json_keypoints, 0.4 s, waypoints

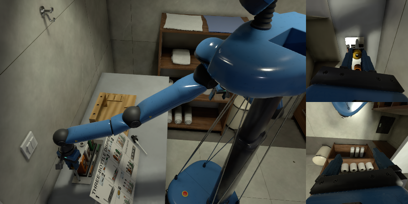R 250 -230 959, 24 -2 -97, 45 89 9, 94. L 358 784 982, 0 0 -100, 84 54 0, 27. Base. Camera -352 888 1979, 56 -49 -67, -64 -77 2
{"right": {"points": [221.7, -227.7, 1075.3, 224.8, -280.7, 953.5, 276.0, -179.4, 964.1]}, "left": {"points": [358.5, 784.3, 1101.8, 378.3, 796.6, 981.8, 338.7, 771.1, 981.8]}, "base": [0.0, 0.0, 0.000]}

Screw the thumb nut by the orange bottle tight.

{"right": {"points": [222.1, -227.9, 1075.5, 225.5, -280.9, 953.8, 276.0, -179.3, 964.3]}, "left": {"points": [358.9, 784.2, 1101.5, 389.0, 777.6, 981.4, 328.2, 790.1, 981.5]}, "base": [-0.3, -0.3, -0.001]}
